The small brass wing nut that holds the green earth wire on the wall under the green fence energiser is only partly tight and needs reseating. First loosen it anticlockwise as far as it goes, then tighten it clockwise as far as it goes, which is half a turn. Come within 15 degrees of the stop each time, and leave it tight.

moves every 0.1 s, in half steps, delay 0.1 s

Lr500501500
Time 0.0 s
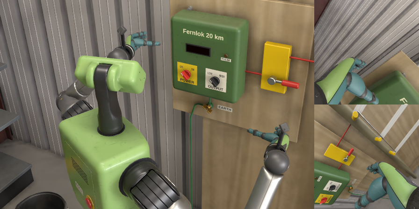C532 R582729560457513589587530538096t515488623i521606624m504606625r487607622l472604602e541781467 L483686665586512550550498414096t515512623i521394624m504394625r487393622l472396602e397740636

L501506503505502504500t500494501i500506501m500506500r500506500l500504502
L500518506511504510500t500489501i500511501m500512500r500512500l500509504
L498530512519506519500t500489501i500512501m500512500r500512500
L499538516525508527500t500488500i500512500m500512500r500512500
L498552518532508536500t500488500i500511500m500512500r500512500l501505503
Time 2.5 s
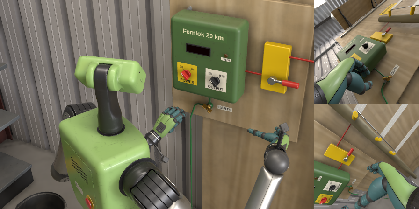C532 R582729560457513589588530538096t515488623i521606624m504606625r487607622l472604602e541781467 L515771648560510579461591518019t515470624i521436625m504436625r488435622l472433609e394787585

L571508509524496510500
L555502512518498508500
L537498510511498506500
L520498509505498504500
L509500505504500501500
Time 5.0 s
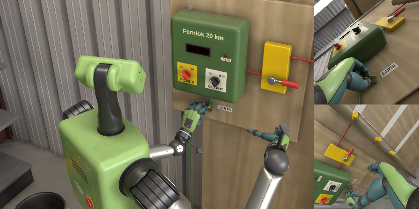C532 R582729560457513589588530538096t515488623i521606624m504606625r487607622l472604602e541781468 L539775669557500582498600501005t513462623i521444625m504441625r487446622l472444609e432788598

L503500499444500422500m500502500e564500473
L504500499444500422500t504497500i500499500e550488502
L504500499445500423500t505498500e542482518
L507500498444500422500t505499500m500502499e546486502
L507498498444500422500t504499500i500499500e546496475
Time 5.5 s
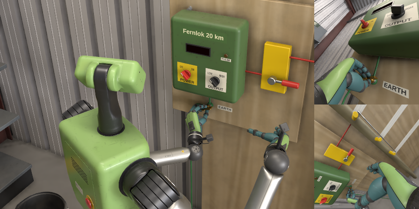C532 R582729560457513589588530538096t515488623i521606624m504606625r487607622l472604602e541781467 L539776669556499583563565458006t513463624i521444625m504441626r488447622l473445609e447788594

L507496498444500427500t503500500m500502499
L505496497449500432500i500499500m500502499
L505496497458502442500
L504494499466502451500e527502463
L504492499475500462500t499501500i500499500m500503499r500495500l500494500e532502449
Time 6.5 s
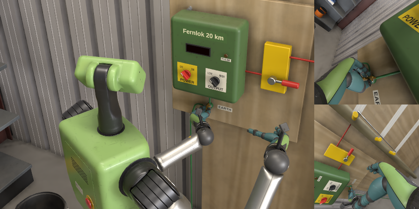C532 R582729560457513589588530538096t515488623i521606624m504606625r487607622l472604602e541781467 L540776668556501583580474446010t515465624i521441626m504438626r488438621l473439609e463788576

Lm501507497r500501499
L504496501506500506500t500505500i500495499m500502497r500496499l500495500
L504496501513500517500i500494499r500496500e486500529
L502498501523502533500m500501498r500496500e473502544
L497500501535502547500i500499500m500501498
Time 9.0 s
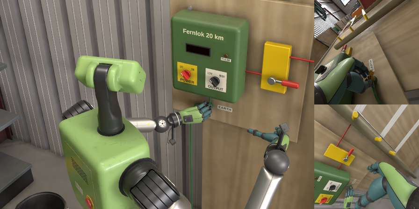C532 R582729560457513589588530538096t515488623i521606624m504606625r487607622l472604602e541781467 L540774669556500583418516555014t516466624i521436625m504439625r488442622l472440609e411764627

L501498498526500536500i500501500
L499500502529500539500
L499502504532500544500i500501499e520406549
L499502504534498549500e525418538
L499504502537498554500t499500500
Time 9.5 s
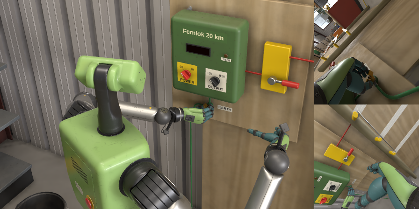C532 R582729560457513589588530538096t515488623i521606624m504606625r487607622l472604602e541781467 L541773668556499583422465552020t516470624i521434626m504437625r488436622l472434609e415740641

L497504501541500560500i501504499
L497506503544500565500t497499500i501505499e550434521
L498508506544498565500e555454512
L496508505543498563500i502507498
L496508507535498554500t495498499i502507498
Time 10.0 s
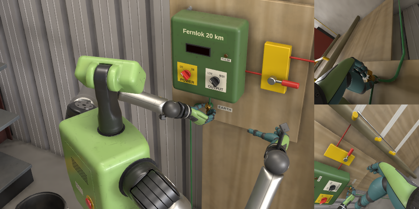C532 R582729560457513589588530538096t515488623i521606624m504606625r487607622l472604602e541781467 L541773667557499582453417531021t519471625i520433626m504437625r488436622l472434609e425726646

L496508507527498540500t493497499i502508498
L493506508520498530500t492496498i502508498
L492506510513496519500t489495498i502509498
Lt487495498i503509498
Lt485494498i504510498
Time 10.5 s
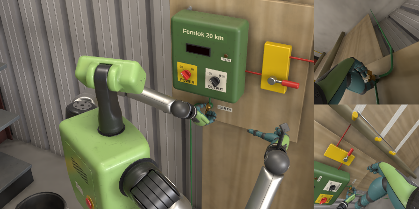C532 R582729560457513589587530538096t515488623i521606624m504606625r487607622l472604602e541781467 L542774666557500582477404516022t523472625i519434625m504437625r488436622l472434609e435722646

Lt484494498i504511498
Lt482493498
L491506510503498503500t481497497i504507498m500495500r500496500l500495500
L488506511499498497500t479504497i505500498m500489500r500490500l500490500
L488506511491498489500t477511497i506493499m500485501r500489500l500486500
L485506506484498478500t477513497i507490499m500489500r500489500
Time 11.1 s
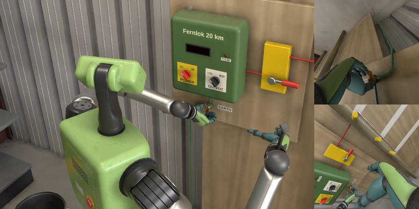C532 R582729560457513589587530538096t515488623i521606624m504606625r487607622l472604602e541781468 L542774667557500582472406519028t520474624i519433625m504429625r488429622l472427609e434722646

L484508497481498475500t479512497i507490500l500494500
L478508484481498475500t503505501i505494500
L476498458486500479500t513501502i500497500
L467500434493500489500t514499502i496499500
R500500500 L457500425
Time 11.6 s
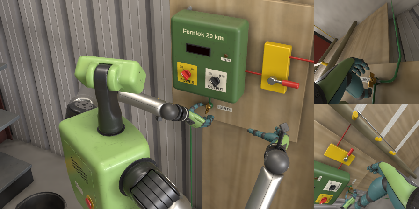C532 R582729560457513589587530538096t515488623i521606624m504606625r487607622l472604602e541781468 L536774661556500583453418532051t509487624i526420625m504421625r488421622l472418609e424726646

L459500427t504499501i496500501
L467500441e488500498
L476500456
L484498472
L492502487498500499500
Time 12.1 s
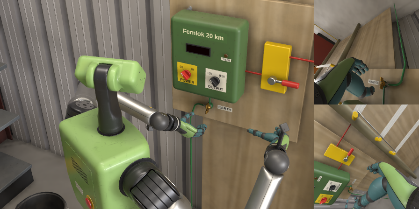C532 R582729560457513589588530538096t515488623i521606624m504606625r487607622l472604602e541781468 L527774645556500583453418532050t515486625i521420626m504421625r488421622l472418609e419727645

hold
hold
L500500500
hold
hold
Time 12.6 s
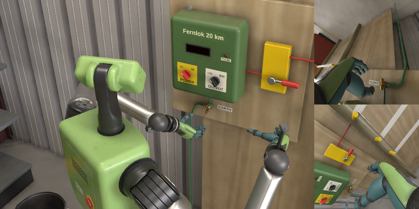C532 R582729560457513589588530538096t515488623i521606624m504606625r487607622l472604602e541781468 L527774644556500583453418532050t515486625i521420626m504421625r488421622l472418609e419727645

hold
hold
hold
hold
hold
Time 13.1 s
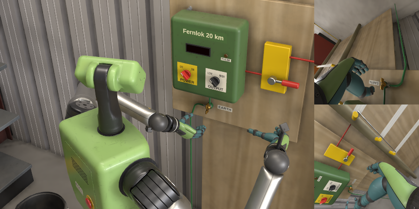C532 R582729560457513589587530538096t515488623i521606624m504606625r487607622l472604602e541781468 L527774644556500583453418532050t515486625i521420626m504421625r488421622l472418609e419727645

done
